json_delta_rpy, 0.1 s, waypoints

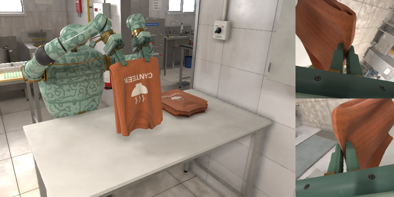R 645 11 411, 63 12 -76, -77 3 -64, 7. L 648 135 414, 63 -16 -76, 77 -2 64, 8. Base. Camera 1527 -550 652, -73 58 -36, 62 79 2

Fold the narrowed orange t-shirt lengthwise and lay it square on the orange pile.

{"right": {"position": {"x": 2.7, "y": 6.7, "z": 2.8}, "rotation": {"roll": 0.1, "pitch": -1.2, "yaw": -2.6}, "grip": 0.06}, "left": {"position": {"x": 8.1, "y": 7.6, "z": 2.1}, "rotation": {"roll": 0.1, "pitch": -1.2, "yaw": -2.3}}}
